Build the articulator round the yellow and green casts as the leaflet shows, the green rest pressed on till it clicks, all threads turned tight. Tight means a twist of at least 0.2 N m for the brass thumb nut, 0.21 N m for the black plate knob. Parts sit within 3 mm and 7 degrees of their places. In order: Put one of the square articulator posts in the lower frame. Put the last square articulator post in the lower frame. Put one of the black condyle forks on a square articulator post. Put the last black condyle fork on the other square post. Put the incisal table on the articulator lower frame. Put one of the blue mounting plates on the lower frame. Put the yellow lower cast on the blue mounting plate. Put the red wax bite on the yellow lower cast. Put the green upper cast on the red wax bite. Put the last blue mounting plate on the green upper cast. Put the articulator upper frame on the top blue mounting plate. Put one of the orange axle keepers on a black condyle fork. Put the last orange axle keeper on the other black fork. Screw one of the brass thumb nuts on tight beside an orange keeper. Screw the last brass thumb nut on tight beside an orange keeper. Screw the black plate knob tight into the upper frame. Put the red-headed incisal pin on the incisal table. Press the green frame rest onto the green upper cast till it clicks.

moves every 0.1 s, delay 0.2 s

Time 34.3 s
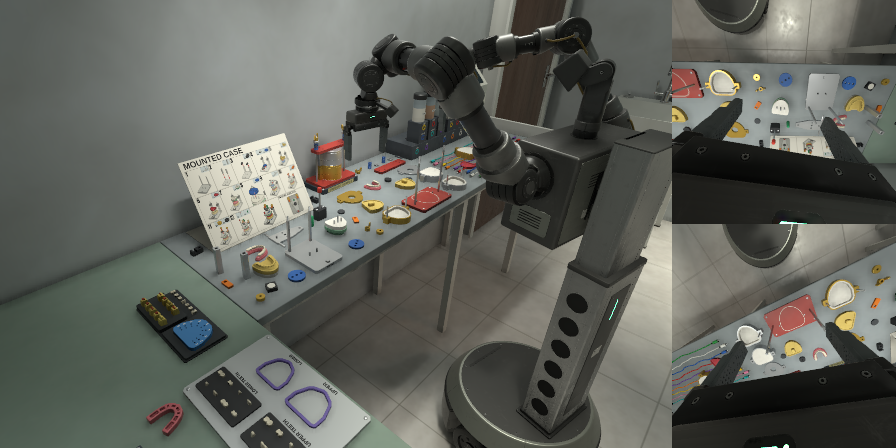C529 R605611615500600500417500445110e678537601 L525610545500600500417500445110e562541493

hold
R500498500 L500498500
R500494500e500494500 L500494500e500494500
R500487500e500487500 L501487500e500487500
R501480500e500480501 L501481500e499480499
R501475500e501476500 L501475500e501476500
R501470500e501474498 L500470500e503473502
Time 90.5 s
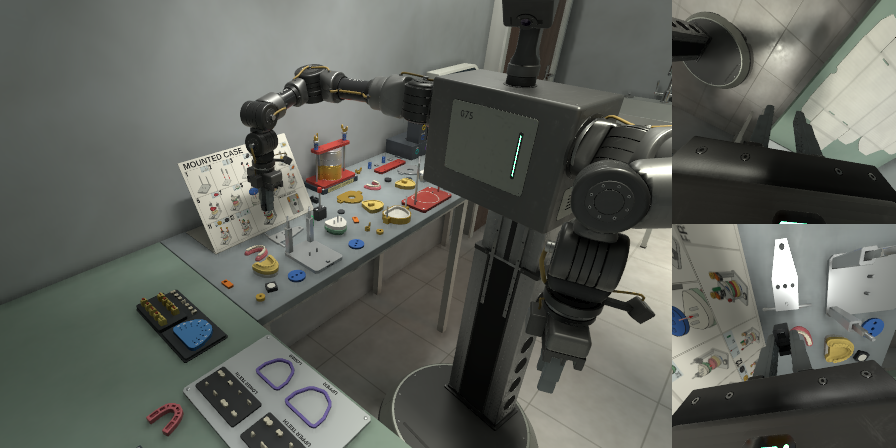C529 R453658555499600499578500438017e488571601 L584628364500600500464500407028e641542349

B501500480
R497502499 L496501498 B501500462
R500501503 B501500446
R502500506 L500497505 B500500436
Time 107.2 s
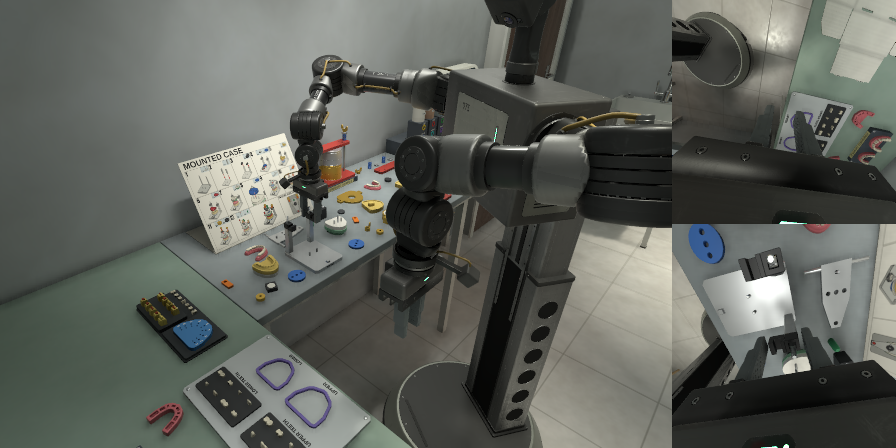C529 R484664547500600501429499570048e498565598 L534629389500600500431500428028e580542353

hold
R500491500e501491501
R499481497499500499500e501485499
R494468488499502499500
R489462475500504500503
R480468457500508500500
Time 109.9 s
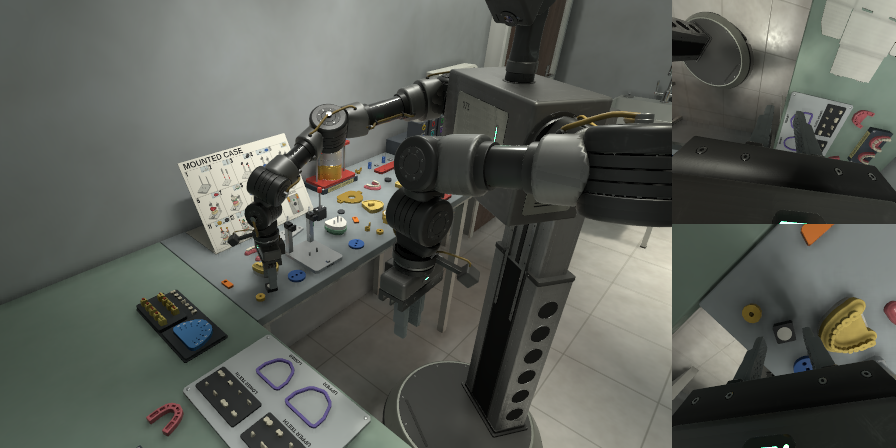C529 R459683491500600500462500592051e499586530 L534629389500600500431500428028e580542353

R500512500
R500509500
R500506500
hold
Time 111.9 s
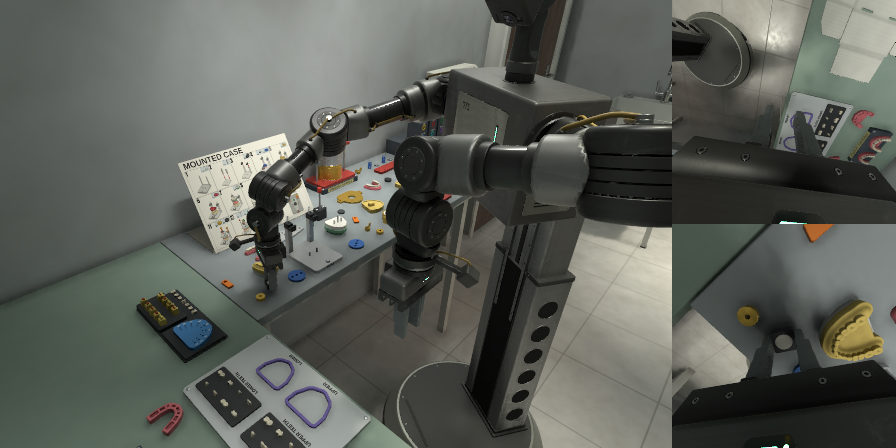C529 R459683491499600500460500592029e498585531 L534629389500600500431500428028e580542353

R537471526500490499500
R551484537500485499500
R558493542500483499500
R561500544500482499500
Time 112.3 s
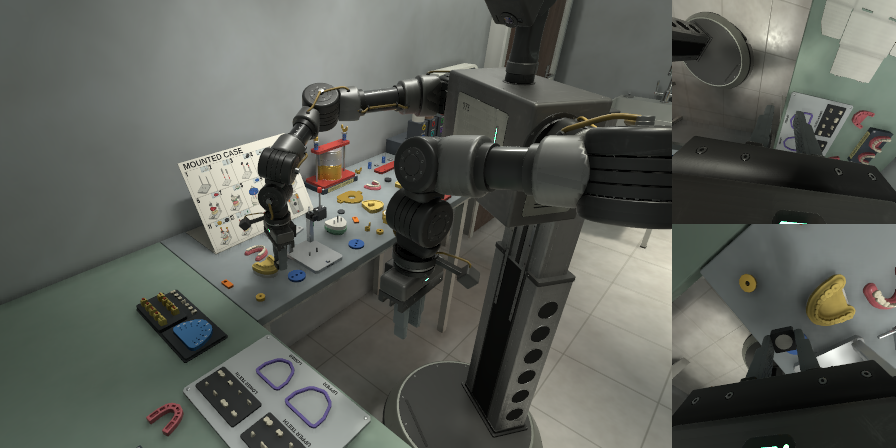C529 R471670499499600500450500587029e492573550 L534629389500600500431500428028e580542353

R560504543500483499500
R550512535500485499500
R537522526501489499500
R522523515501494499500e501514507
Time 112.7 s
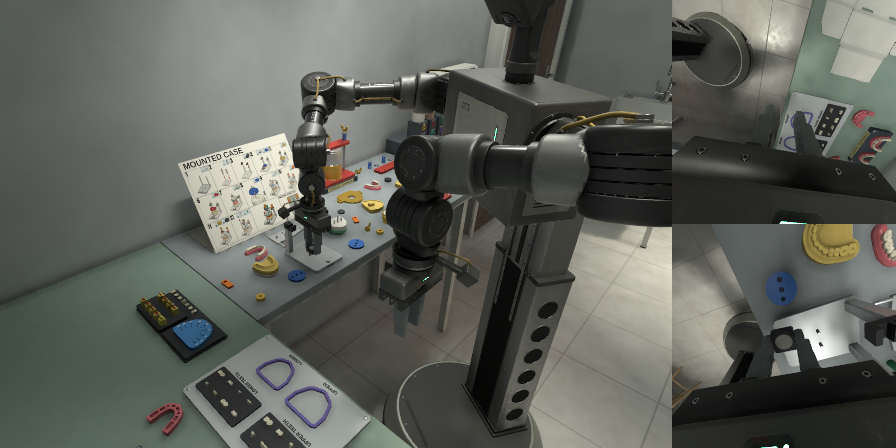C529 R494672516499600500431500572029e492573569 L535629389500600500431500428028e580542353

R510518507e501511502
R503511502e500505499
R501508501e500504499
R501506500e500505500
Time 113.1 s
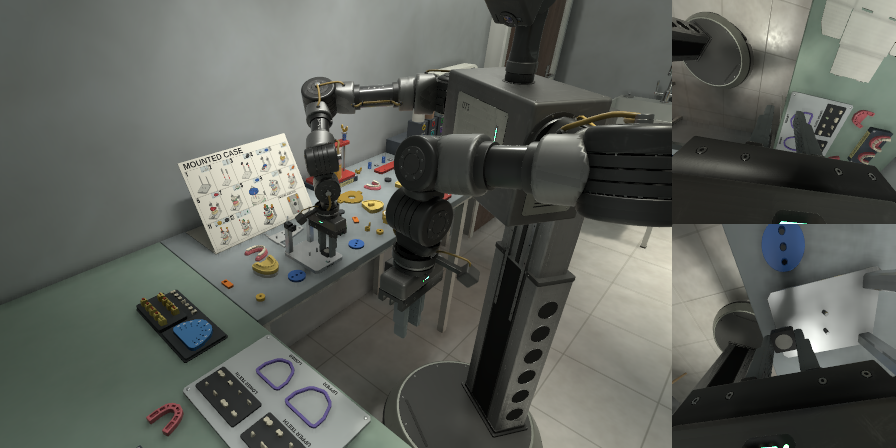C529 R498679519500600500429500570029e492577570 L534629389500600500431500428028e580542353

R500502500e500502500
R500502500
hold
hold
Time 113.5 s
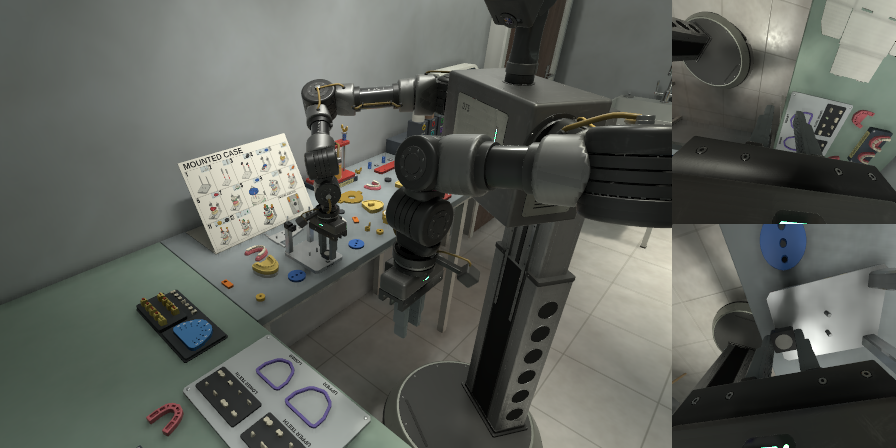C529 R498680519500600500429500570029e492578570 L534629389500600500431500428028e580542353

R500500500
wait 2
R500502500
R500505500500499500500
R500508500
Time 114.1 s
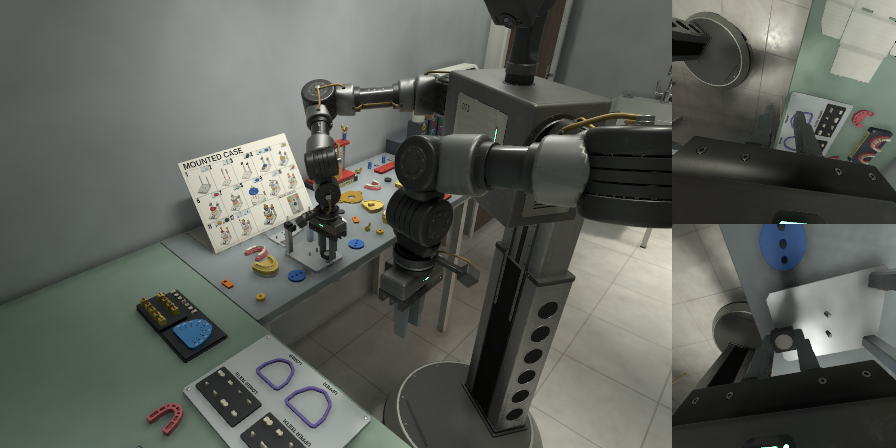C529 R498680519500600500429500570029e492578570 L534629389500600500431500428028e580542353

R500509500
R499509500
R500508500
R500506500
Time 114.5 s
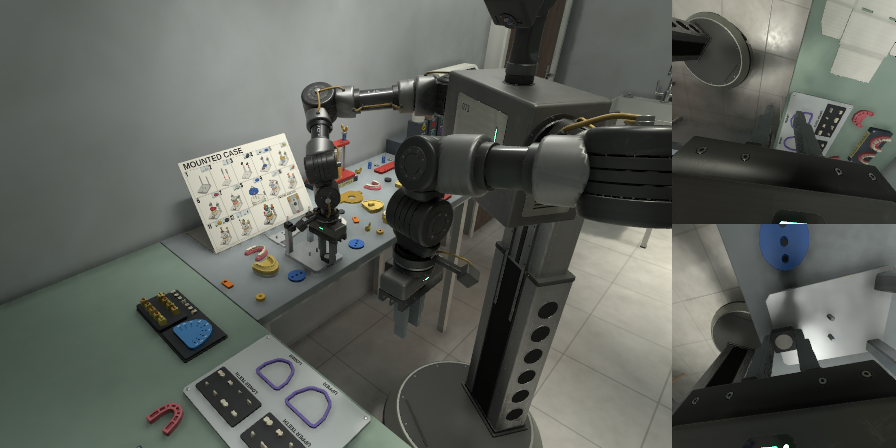C529 R498684519500600500428500569029e492581569 L534629389500600500431500428028e580542353

hold
hold
R499501500500500500511
hold
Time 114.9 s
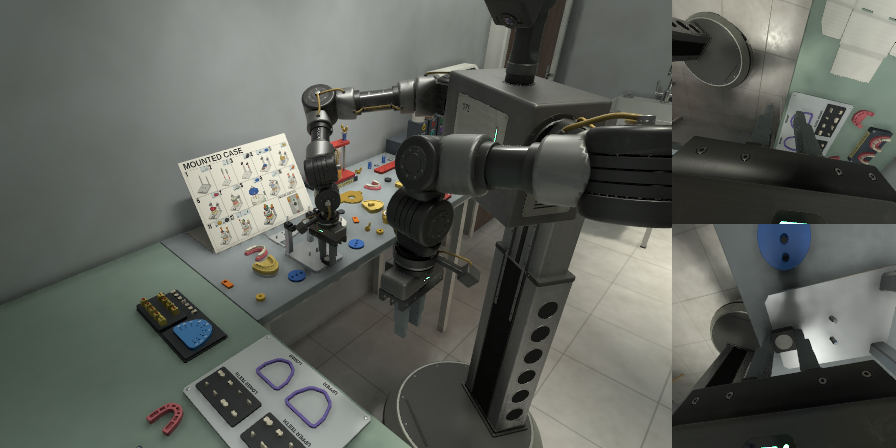C529 R498685519500600500428500569029e492582569 L535629389500600500431500428028e580542353

hold
hold
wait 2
R500492500
R499482499500501499500
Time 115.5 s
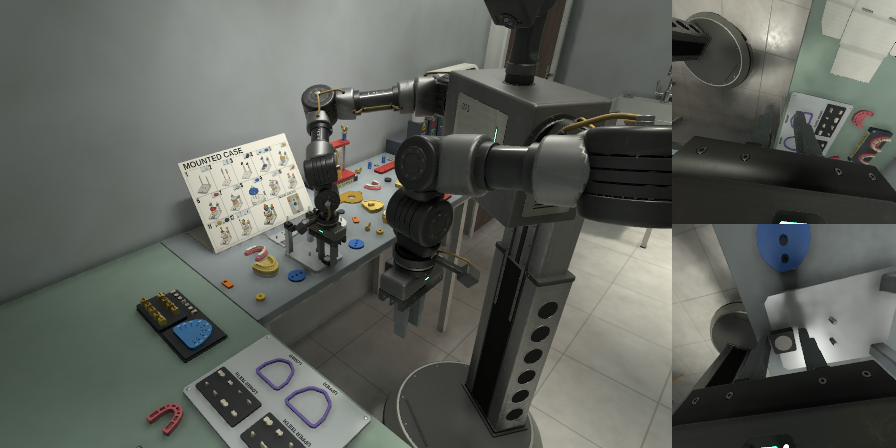C529 R498685519500600500428500569040e492582569 L534629389500600500431500428028e580542353

R494470496500503499500
R487464492502508498532
R474469484504520495500
R464481478506532491500
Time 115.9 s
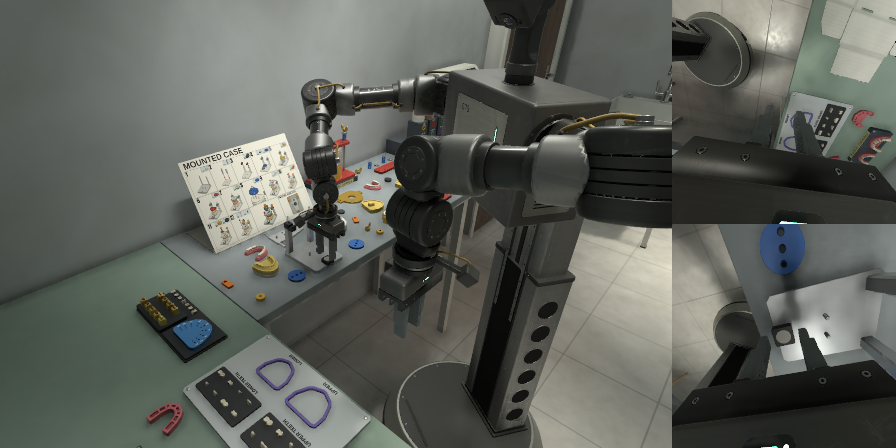C529 R494674517502600501433500574040e492575569 L535629389500600500431500428028e580542353

R459495473506541489500
R461505473505540489500
R469518479503529492500
R478527485502517495500
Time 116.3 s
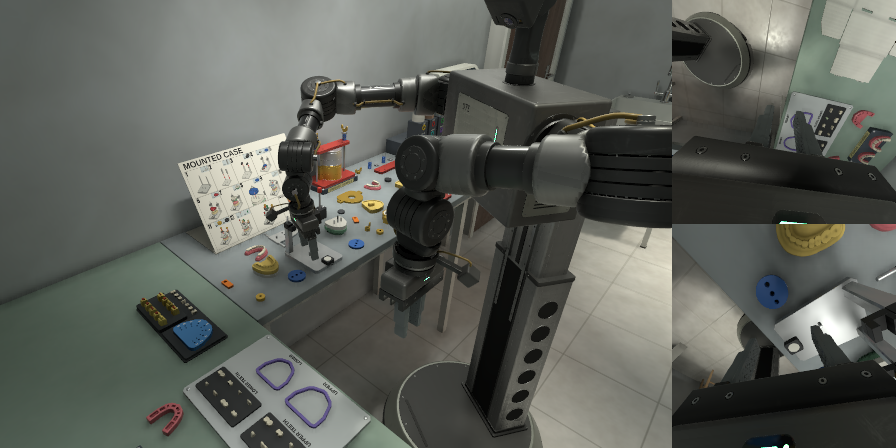C529 R482672509516599504471501596072e492576556 L534629389500600500431500428028e580542353

R489528493
R494523497500502500500
R498514500
hold
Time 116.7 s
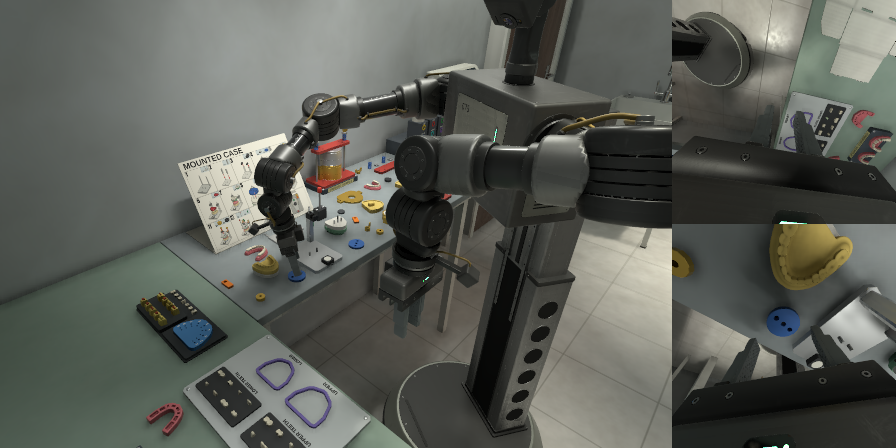C529 R476682504521598503486500599072e494584545 L534629389500600500431500428028e580542353

R500501501
hold
hold
hold
